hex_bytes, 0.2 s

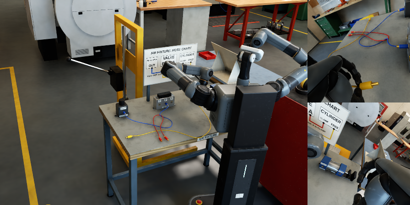R 610 708 1886, -4 100 -2, -20 2 98, 12, tips 17 26 107, 26 67 109, 6 44 75, -13 40 67. L 310 996 1874, -14 98 15, 37 -9 92, 0, tips 17 -35 107, 25 -53 108, 6 -45 64, -14 -43 57. Base. Camera 1070, 1 48 88, 100 -3 0

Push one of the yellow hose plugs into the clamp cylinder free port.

800800800800800800DEC8008008008008008008008008008008008006C59FF82E7CE8028A1FEA800800800800800800800800800800800800800800800
